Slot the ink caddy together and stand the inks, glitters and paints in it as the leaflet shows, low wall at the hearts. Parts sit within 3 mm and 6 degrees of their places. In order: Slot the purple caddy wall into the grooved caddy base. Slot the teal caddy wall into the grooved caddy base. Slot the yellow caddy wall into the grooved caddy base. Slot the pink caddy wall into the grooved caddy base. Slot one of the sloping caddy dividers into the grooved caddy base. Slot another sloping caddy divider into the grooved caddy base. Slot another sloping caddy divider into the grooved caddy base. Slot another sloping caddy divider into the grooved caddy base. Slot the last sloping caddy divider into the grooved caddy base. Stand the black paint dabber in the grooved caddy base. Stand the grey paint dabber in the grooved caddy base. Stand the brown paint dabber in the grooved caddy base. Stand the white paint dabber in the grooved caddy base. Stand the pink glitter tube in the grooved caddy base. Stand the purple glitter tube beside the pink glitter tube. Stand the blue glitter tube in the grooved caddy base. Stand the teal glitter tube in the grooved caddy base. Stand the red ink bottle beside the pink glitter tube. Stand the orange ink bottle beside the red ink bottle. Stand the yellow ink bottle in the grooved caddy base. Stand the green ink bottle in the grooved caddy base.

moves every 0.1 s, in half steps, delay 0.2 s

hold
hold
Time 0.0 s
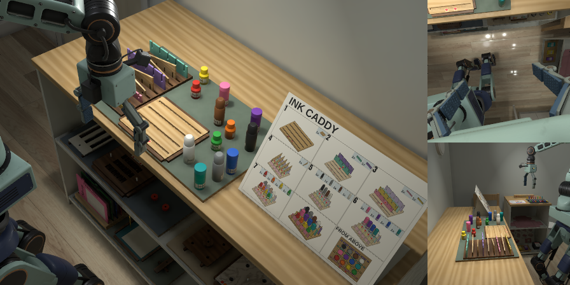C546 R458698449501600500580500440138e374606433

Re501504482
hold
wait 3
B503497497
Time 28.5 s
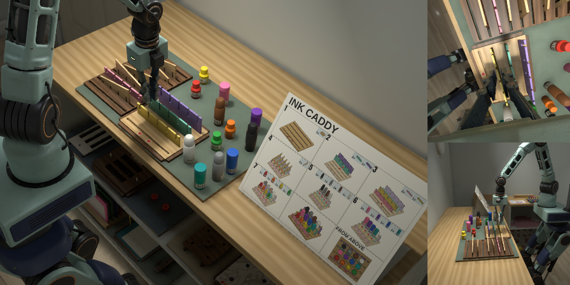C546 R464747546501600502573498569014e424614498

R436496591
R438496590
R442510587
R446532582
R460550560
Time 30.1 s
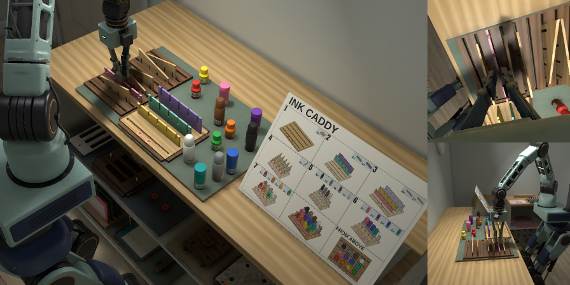C546 R441762579500600501572499569014e415632522

R500510500500500500500
hold
hold
R500500500500500500486
hold
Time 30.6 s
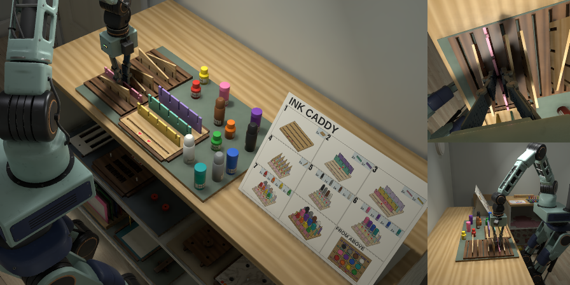C546 R442767579500600501572500569014e416633523

hold
hold
hold
hold
R500472500
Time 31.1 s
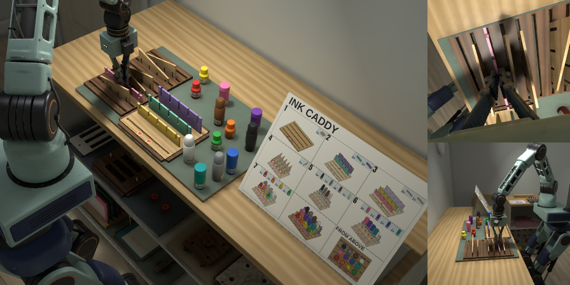C546 R442767579500600501572500569005e416633523

R501442498
R504418491
R510414480
R521428455e500452444
R533450429499500502500e507454441
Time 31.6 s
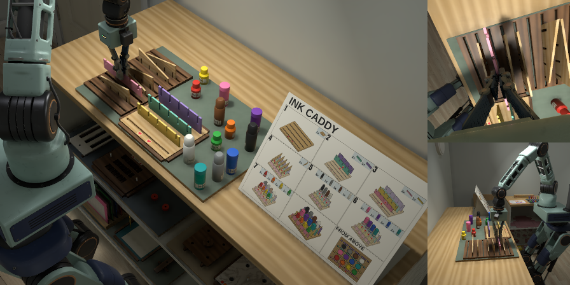C546 R442753577500600502572499569004e415625514

R539480414501500503500e519462445
R543502409e522472453
R543514409499500502500e523480462
R540518410499500502500
R541522409
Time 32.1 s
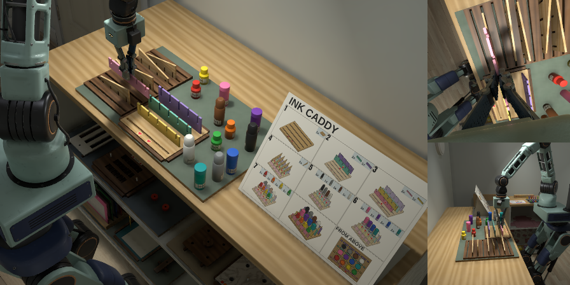C546 R452745556499600503572499569004e419615500

R540526410502500501500
R539532414
R536538422
R526546443499500502500
R515546465
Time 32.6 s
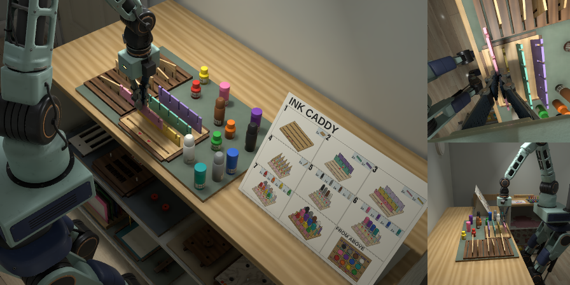C546 R463753532497600504572499569004e428612493

R508528484
hold
hold
hold
hold
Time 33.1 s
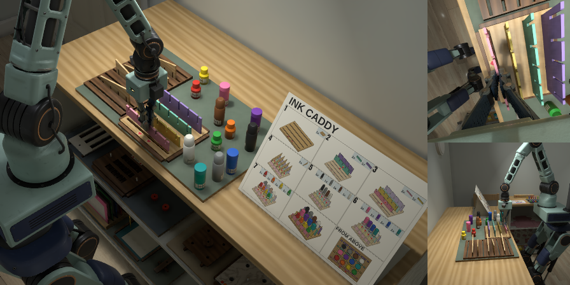C546 R466760525497600504572500569004e433615495

hold
R498506499501500498500
R496512499
R496514499501500498500
R500512500
R501510498
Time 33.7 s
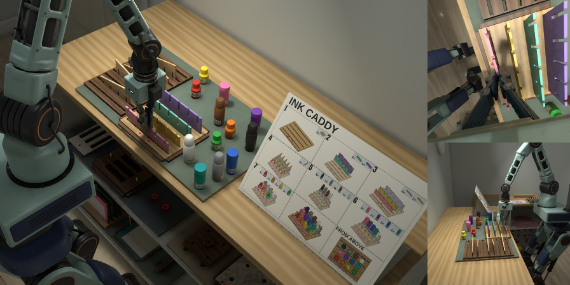C546 R466762525498600504572498569004e434615496

R503508499
R501506498
R500504500499502497500
R499506502495502496500
R499506502493500495500
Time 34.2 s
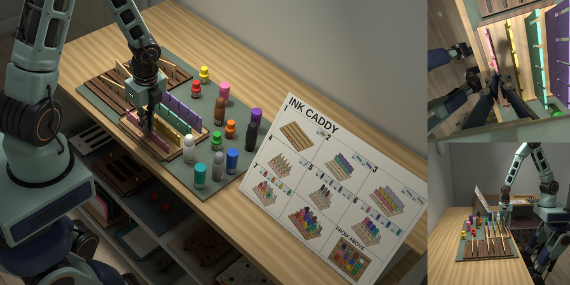C546 R466764525499600504573498569004e435616497

R499504502
hold
hold
R501500498500500500510
R500500500500500500508
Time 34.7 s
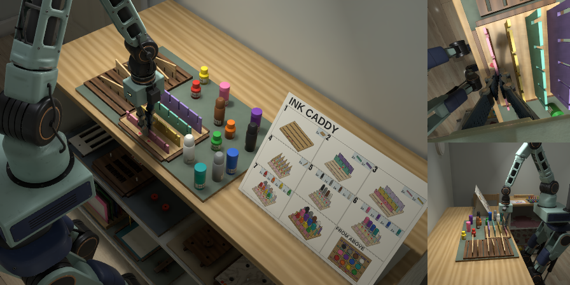C546 R466765525501600501573498569004e433617500

R500500500
hold
R500496500
R500468500e474484484
R498436506
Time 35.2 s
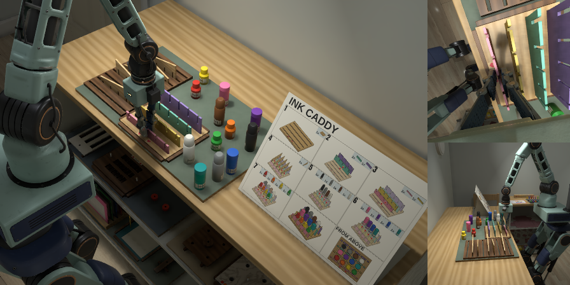C546 R466765525501600501573498569014e433617500

R489420530
R483424556
R477450579
R470478598
R467500605
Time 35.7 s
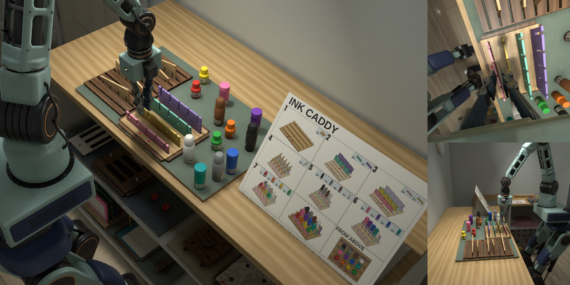C546 R462747536501600502573498569014e422611493

R466510607
R467514605e482538566
R467516605e482544566
R467520603e486546561
R469522599502500501500e489548558
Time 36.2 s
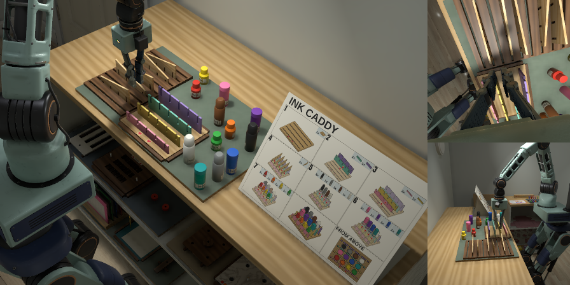C546 R453749565501600500573499569014e417621509

R475524583e492544550
R483524558e497536537
R491516529e499520519
R498506510
hold
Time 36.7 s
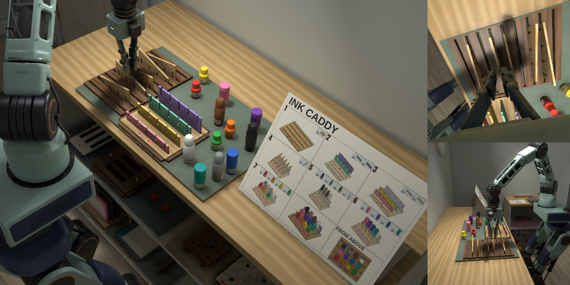C546 R447755584500600500573500569014e415632522

hold
hold
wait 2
R501498498
hold
hold
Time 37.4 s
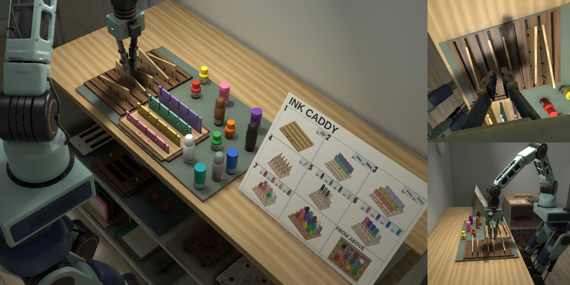C546 R447755584500600501573499569014e415631521

hold
R500512500499498502500
R501524498
R503536499
R500540500
R499532502
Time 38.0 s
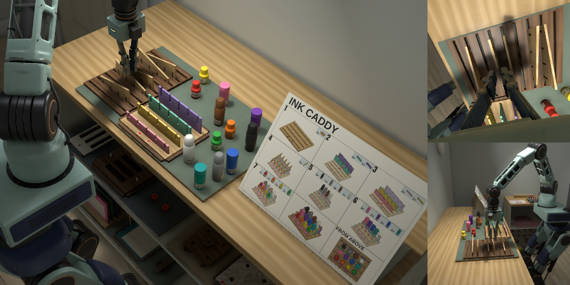C546 R447758584499600501572500569014e416634523

R500522500
R500510500
hold
hold
R500500500500500500486
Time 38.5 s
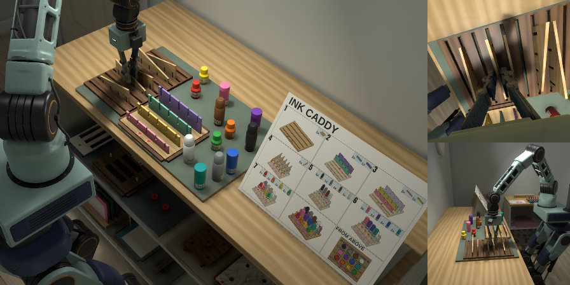C546 R447765584499600501572500569014e417636525

hold
hold
hold
hold
hold
hold
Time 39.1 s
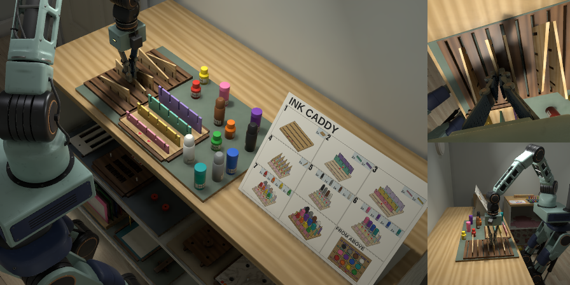C546 R447765584499600501572500569004e417636526

hold
R501472498
R503442497500502500500
R510422485500514500500
R518422468498528499500e486458458
R528436453498546499500e488460459
R535454442499562502500e493466463
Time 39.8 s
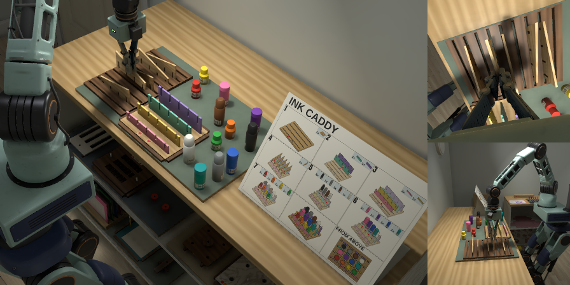C546 R449752581500600501577499564004e415628518

R542472435499568502500
R543484431498568499500
R546492430498568499500
R544496429498568499500
R545496427498568499500
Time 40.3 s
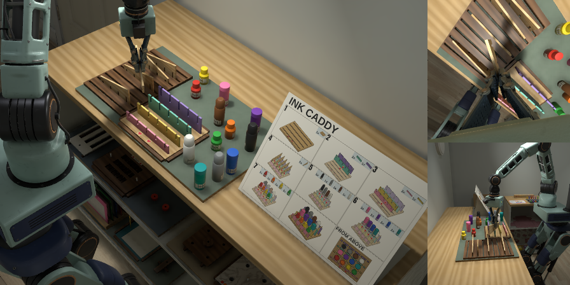C546 R460742564500600501600500509004e415620508

R544496429498568499500
R544500429500568500500e502494490
R544504429500566500500
R538510439498552499500
R530514454498538499500
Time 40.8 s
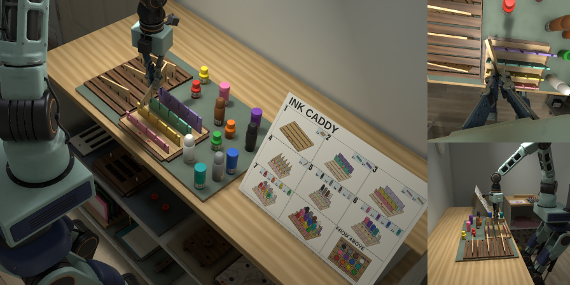C546 R472742544500600501584501446004e416617504

R516510474498520499500
hold
R500500500
R499500502500500500500
hold
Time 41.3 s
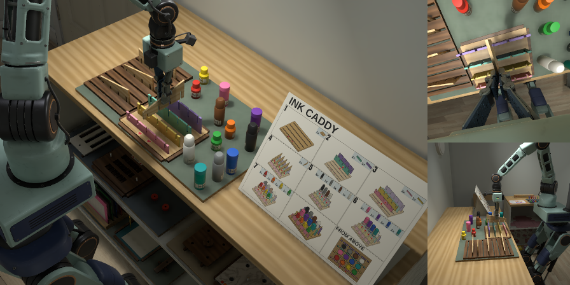C546 R477744536500600501569500428004e418617504

R498504499
R498510499
R498518499
R498526499
R500534500501500498500
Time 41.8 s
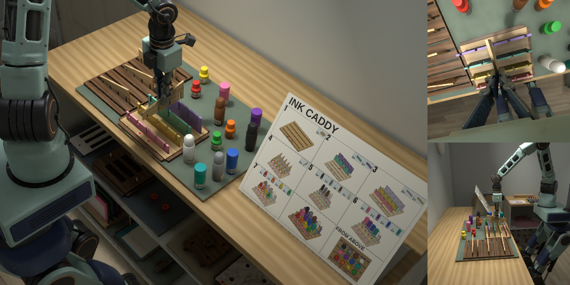C546 R477746536500600501569501428004e419618505

R500540500
R500536500
R500528500
R500522500
R500522500
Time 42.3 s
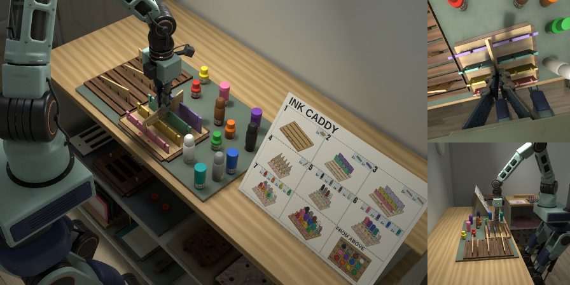C546 R477755536501600501569500428004e422622510

R500520500
R500520500e503512516
R500518500e501512513
R500512500
R500506500
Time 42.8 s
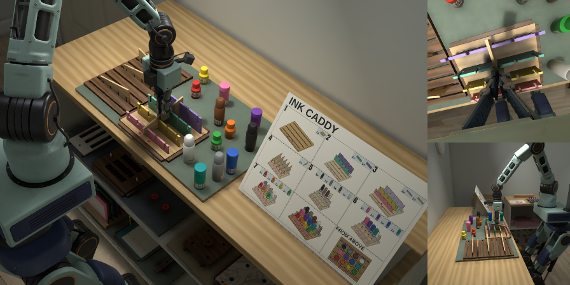C546 R477761536501600501569500428004e423625514

R500502500
hold
hold
R500502500500500500510
R500502500500500500508
hold
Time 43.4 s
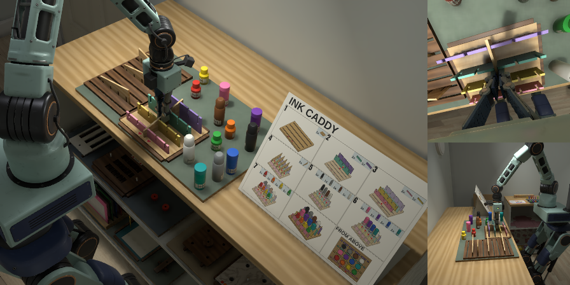C546 R477762536501600501569500428004e424625514

R500500500
R500480500
R500448500
R496422505500504500500
R488410510500512500500
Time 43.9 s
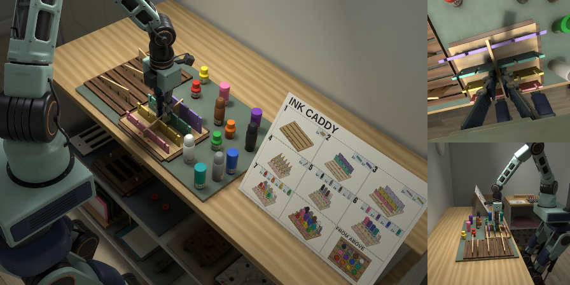C546 R477757536501600501569500428014e422623511

R471428525500530500500
R451462544499552502500e444500502
R439494558497568501500
R435510563498572499500
R434514561500572500500
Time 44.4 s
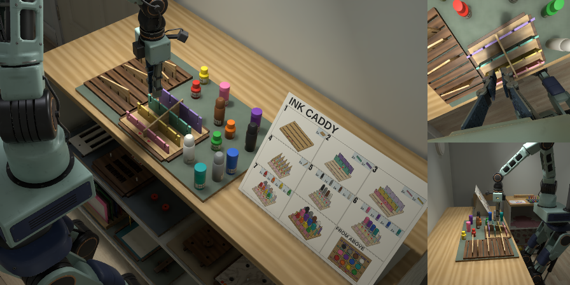C546 R467743545500600501539501408014e408619507

R434514561502572501500
R437516560502572501500
R435516559502572501500e438542528
R437516560500572500500
R434520561500572500500
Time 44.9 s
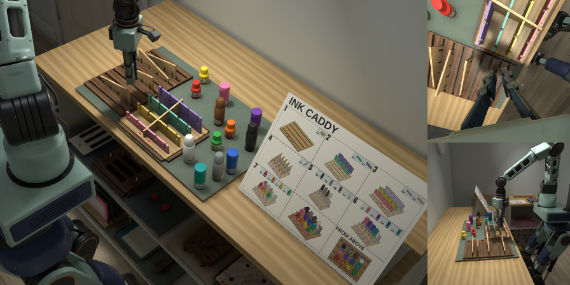C546 R449747561500600501471501404014e391629515

R446528552502564501500
R461538535502548501500
R478536519502528501500
R490518509502512501500
hold
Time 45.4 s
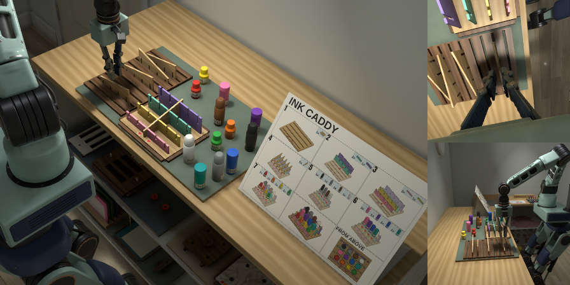C546 R436755573500600500428500430014e380640521

hold
hold
R501512498500498500500
R501524496
R501534496e501520513
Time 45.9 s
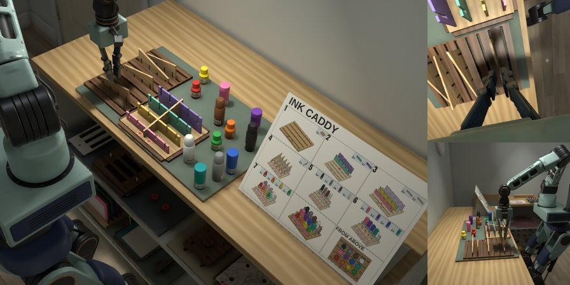C546 R436756573500600501428501431014e381641522

R501538498e501522515
R500532500e501518513
R500522500e503512510
R500512500e502506505
Re501502503
